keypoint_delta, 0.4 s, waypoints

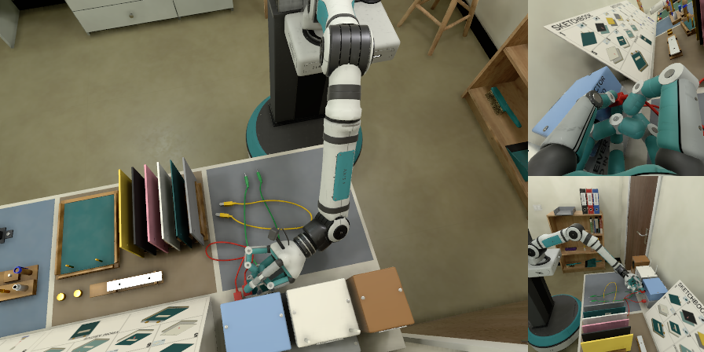R -63 832 76, -81 9 -58, 5 99 9, 7, tips 0 -10 148, 26 -8 108, 6 10 147, -6 10 147, 20 6 93. Base. Camera 927, -3 91 40, 100 4 0

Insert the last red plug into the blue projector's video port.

R501502499501506501500493500t500519489i500500500m492487492r507487492l500500500 B500500500
